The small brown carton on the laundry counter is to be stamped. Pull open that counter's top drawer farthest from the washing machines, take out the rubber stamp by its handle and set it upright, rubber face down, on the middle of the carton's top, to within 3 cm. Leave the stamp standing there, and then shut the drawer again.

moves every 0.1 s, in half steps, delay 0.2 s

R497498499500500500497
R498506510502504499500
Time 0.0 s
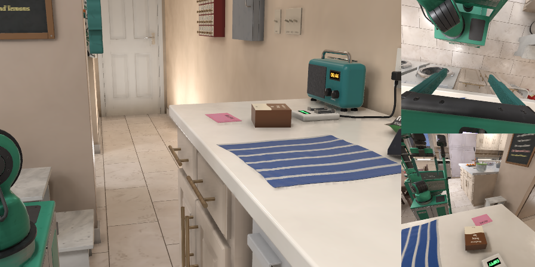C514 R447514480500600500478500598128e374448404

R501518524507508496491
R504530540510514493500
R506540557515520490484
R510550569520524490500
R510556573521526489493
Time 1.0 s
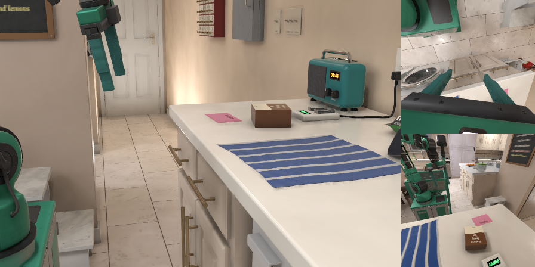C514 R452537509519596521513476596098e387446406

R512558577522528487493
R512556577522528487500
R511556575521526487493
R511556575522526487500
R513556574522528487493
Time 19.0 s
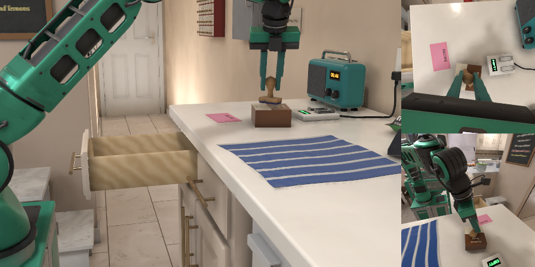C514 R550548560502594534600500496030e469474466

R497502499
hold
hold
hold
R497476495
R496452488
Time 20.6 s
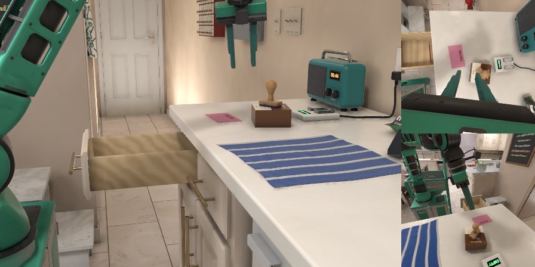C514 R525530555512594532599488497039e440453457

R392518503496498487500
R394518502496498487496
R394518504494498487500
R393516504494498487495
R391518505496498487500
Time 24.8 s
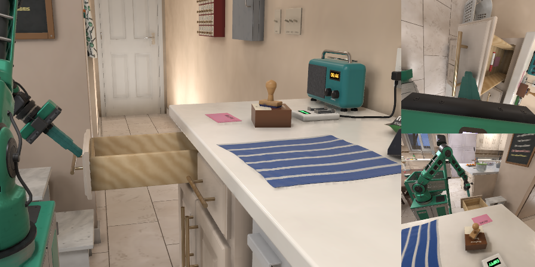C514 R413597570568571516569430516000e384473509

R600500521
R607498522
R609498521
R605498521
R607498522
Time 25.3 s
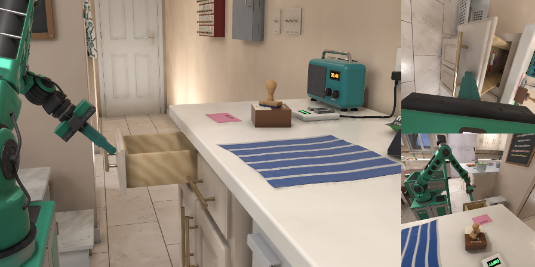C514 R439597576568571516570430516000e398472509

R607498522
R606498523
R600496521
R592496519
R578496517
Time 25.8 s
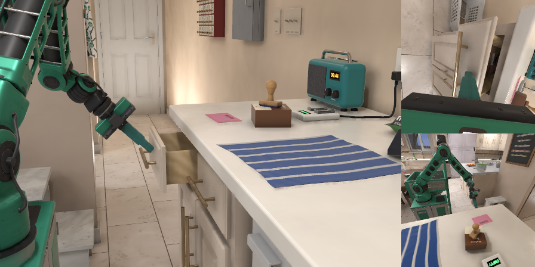C514 R468597583568571516570430516000e411473510

R564496513
R550496511
R540498509
R533498508
R518498504
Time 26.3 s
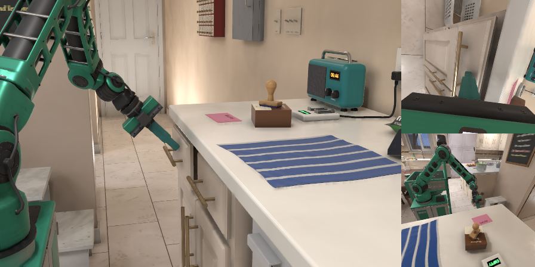C514 R485597586568571516570430516000e419476510

hold
hold
R483488497
R465480493499500498510
R441470489499500498509
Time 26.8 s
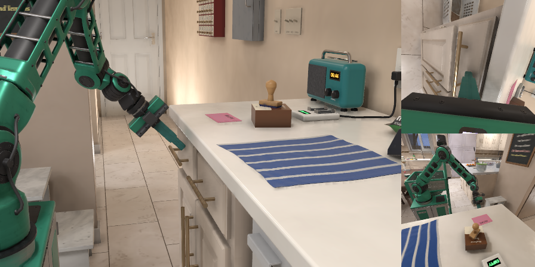C514 R486596587569571516569430515000e419476510

R430462486499500498539
R420452484500500500500
R420450482500502500540
R423450485500500500540
R430456486500500500539
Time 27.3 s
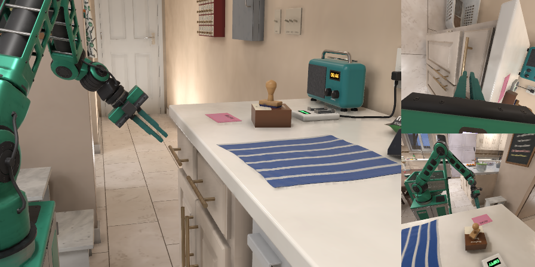C514 R468585583569571516569429515041e410468504

R445462487
R460474491
R478486496
R490494498
hold
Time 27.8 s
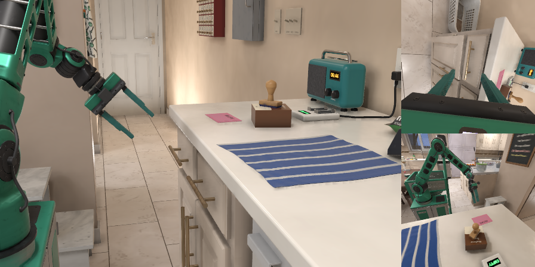C514 R455577580569571516569429515080e404464499

hold
hold
hold
hold
hold
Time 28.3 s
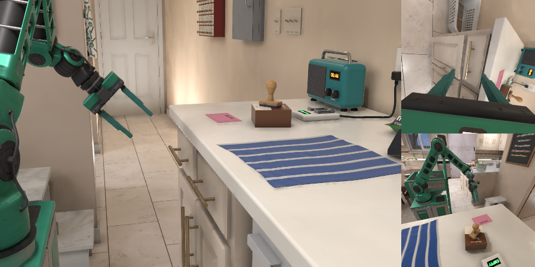C514 R455577580569571516569429515080e404464499

hold
hold
hold
hold
hold
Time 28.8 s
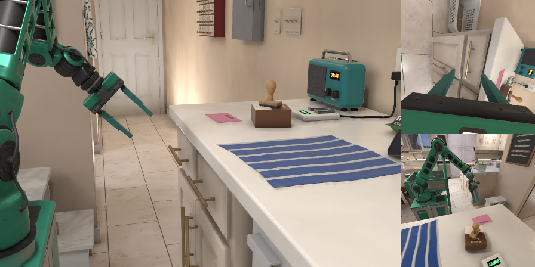C514 R455577580569571516569429515080e404464499

done
